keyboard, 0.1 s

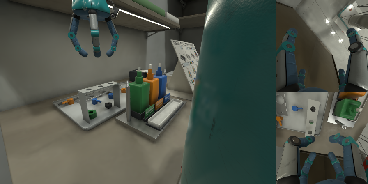R -106 4 306, 0 100 0, 33 0 -94, 46, tips 0 -29 123, 29 0 123, 0 30 123, -29 0 123. L -444 -58 -292, 0 100 0, 51 0 86, 126, tips 0 73 123, 73 0 123, 0 -73 123, -73 0 123. Base. Head -60 20. Camera 220, 0 35 94, 100 0 0

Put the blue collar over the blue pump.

R> d1 f6 w10 i1 q3 j1 z10 thumb 0 -4 0 index 3 0 0 middle 0 3 0 ring -3 0 0 B -1 0 0.1
